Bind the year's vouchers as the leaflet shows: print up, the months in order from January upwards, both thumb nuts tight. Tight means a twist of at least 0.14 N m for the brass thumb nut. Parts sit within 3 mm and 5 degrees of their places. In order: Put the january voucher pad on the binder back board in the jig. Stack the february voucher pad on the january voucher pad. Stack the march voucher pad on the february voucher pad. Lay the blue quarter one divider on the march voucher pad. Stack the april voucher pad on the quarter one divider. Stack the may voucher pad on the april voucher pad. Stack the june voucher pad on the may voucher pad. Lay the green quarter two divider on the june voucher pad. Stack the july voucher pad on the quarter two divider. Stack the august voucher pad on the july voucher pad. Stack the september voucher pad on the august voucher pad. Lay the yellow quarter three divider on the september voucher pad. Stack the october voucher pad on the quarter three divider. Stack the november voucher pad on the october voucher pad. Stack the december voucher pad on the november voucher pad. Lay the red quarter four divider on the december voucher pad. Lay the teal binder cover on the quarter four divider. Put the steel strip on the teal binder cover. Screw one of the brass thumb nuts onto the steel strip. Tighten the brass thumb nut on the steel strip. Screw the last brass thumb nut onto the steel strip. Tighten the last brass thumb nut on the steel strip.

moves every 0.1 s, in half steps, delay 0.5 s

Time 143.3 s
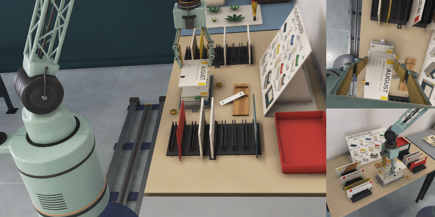C534 R505705628500600500599500486104e438530592

R505500535
R505502532500498500500
R502508518
R500514506
R500520500
R500524500
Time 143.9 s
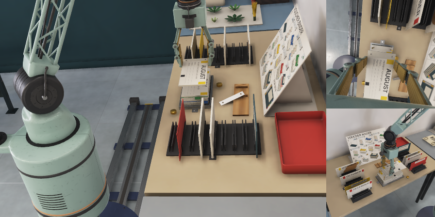C534 R505705631500600500599500486104e438531593

R500536500
R500546500
R500546500
R500534500
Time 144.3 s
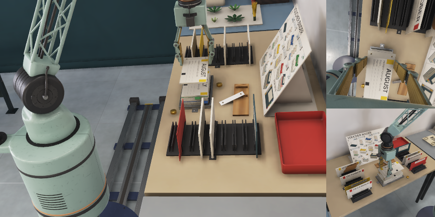C534 R506707635500600499599500487104e440532596

R500516500
hold
hold
R500478500500500500512
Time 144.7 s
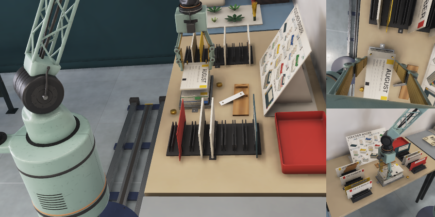C534 R506714635500600500599500487104e444535599

R500460500
R500464500
hold
R500502500
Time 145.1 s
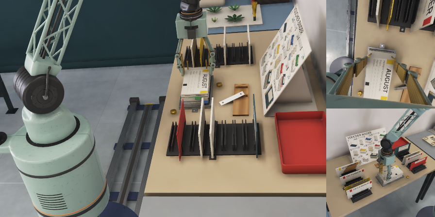C534 R506719635500600500599500487104e447538600

hold
hold
hold
R502492477500500500460
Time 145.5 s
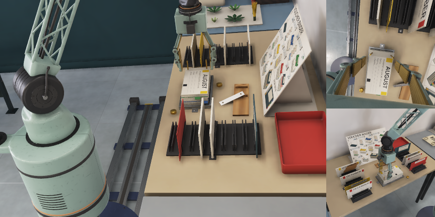C534 R506713635500600500599500487116e444535598

R507484449500500500460
R512470412500500500460
R516464391500500500460
R515458377500500500460
R517458372497502500460
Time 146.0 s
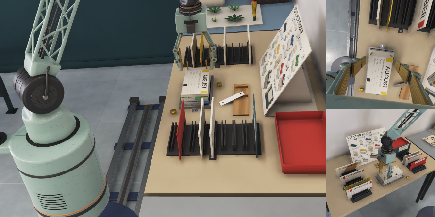C534 R506713635500600500599500487116e444535598

R518462371497502500460
R520468369494500500469
R522476366494500500500
R522486366
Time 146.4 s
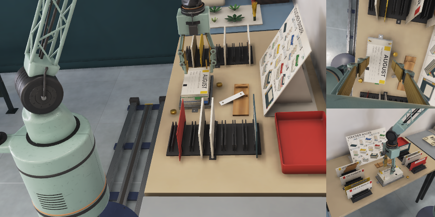C534 R508708620500600501599500487083e441531588

R517500372
R508518381
R500534392
R493544403
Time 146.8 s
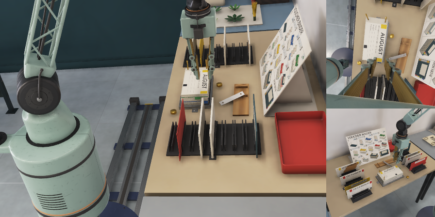C534 R511700594500600502599500486025e437526572

R491542425
R492532445
R495518470
hold
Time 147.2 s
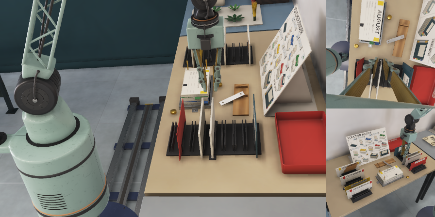C534 R515699568500600503599500486023e438525559

hold
hold
R500500500499500501477
hold
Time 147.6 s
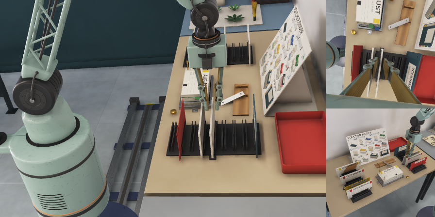C534 R514707552500600502599500486023e443528552

R500500500500500500500
hold
hold
hold
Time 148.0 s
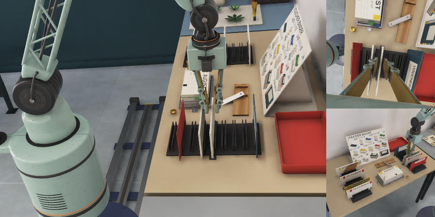C534 R513708550500600500599500486023e444528552

R501496501
R501478501
R502452507
R503420523
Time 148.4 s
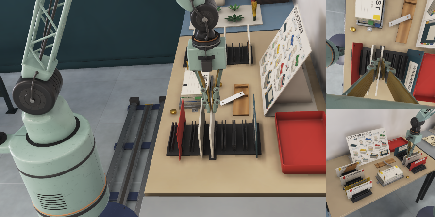C534 R513708550500600500599500486005e444528552

R505400541
R505390549
R510396551501502501500
R508424549503510506500
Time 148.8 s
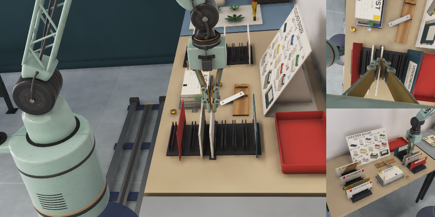C534 R514707550500600500599500486005e443527552

R507456551503522508500
R510484559506540514500
R510500570508556518500
R512510578512566520500
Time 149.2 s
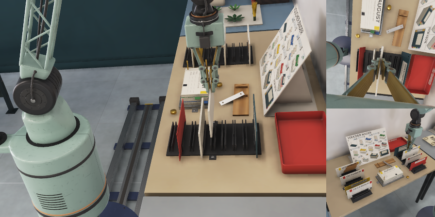C534 R514688557501600499599499486005e429521555

R511510585515570519500
R511508585517570517500
R511508585520570514500
R511508585524572512500
